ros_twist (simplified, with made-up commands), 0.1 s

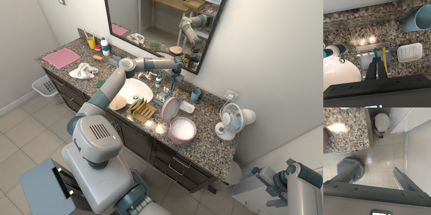R 509 -513 253, 0 0 -100, 0 -100 0, 128. L 764 252 105, 0 0 -100, 26 -97 0, 7. Base. Camera 62 -258 984, 47 39 -80, 74 -67 10

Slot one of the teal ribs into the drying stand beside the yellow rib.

right_twist: {linear: {x: 0.000, y: 0.000, z: 0.000}, angular: {x: 0.00, y: 0.00, z: 0.00}}
right_gripper: {position: 0.128}
left_twist: {linear: {x: 0.000, y: 0.000, z: 0.000}, angular: {x: 0.00, y: 0.00, z: 0.00}}
left_gripper: {position: 0.000}
cmd_vel: {linear: {x: 0.000, y: 0.000}, angular: {z: 0.00}}
